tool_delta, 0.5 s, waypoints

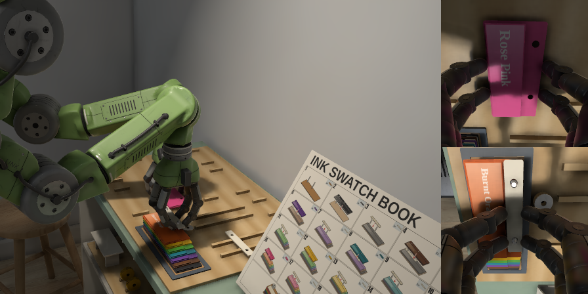R -67 565 956, 0 100 0, 87 0 50, 12, tips 19 -14 146, 18 14 146, -18 14 146, -18 -15 146. L -93 603 1138, 0 100 0, 88 0 48, 57, tips 18 36 147, 18 -37 147, -18 -36 147, -18 36 147. Base. Camera 1368, 2 38 93, 100 -5 0

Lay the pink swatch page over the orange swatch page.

R500500500500500500509t500496500i500505500m500505500r500496500 L500500500500500500482t500484497i500523495m500523495r500478495 B500500500
